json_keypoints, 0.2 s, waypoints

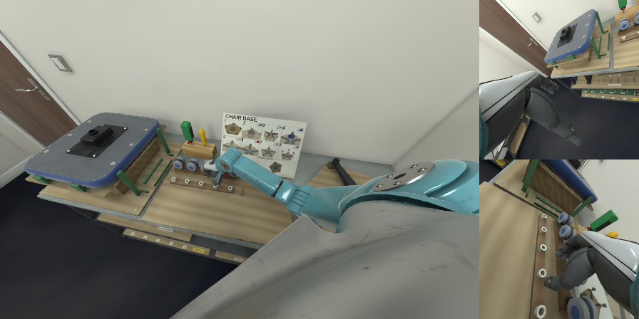R 522 -187 106, 0 0 -100, 96 26 0, 51, tips 15 14 125, 21 79 126, 4 80 125. L 366 422 349, 0 0 -100, -100 0 0, 96, tips 15 12 123, 21 -106 124, 4 -106 125. Base. Head -34 48. Camera 95 -44 720, 55 -37 -74, -56 -83 0
{"right": {"points": [521.7, -187.0, 225.7, 487.6, -196.1, 105.7, 555.6, -177.4, 105.7], "thumb": [15.0, 14.0, 124.6], "index": [21.3, 79.4, 125.6], "middle": [3.9, 79.8, 125.3]}, "left": {"points": [366.3, 421.6, 468.9, 308.3, 421.7, 348.9, 424.3, 421.7, 348.9], "thumb": [15.2, 12.0, 123.1], "index": [21.2, -105.7, 124.2], "middle": [4.1, -106.2, 125.3]}, "base": [0.0, 0.0, 0.000], "head": [-0.595, 0.838]}

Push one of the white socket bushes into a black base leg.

{"right": {"points": [522.0, -187.9, 221.0, 488.4, -196.6, 101.0, 555.5, -178.4, 101.1], "thumb": [15.1, 15.1, 124.6], "index": [21.3, 77.8, 125.6], "middle": [3.9, 78.2, 125.3]}, "left": {"points": [366.3, 421.7, 468.8, 308.3, 421.7, 348.8, 424.3, 421.7, 348.8]}, "base": [0.1, 0.1, 0.000], "head": [-0.593, 0.838]}
